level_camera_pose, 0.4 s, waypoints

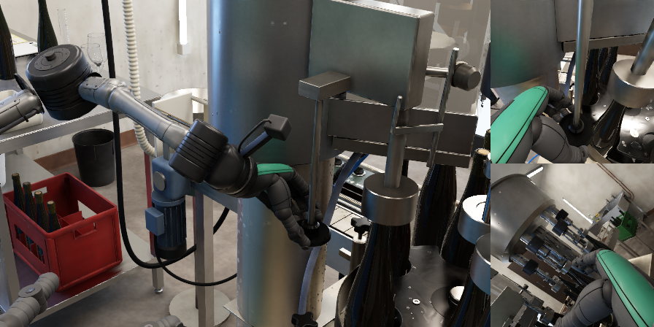R -98 288 340, 52 -6 85, 85 -5 -52, 96, tips 15 -12 123, 21 106 124, 4 106 125, -13 107 122, -28 104 102. L 98 475 748, 57 81 -17, -29 0 -96, 57, tips 15 -10 125, 21 -82 125, 4 -81 126, -13 -77 122, -28 -78 109. Camera 1680, 1 45 89, 100 -1 0
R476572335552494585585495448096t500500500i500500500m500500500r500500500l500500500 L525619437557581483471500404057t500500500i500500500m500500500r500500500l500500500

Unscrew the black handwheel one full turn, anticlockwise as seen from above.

R475572335 L525619437557581483472500404040t503465492i499518497m501508498r500501500l500498500
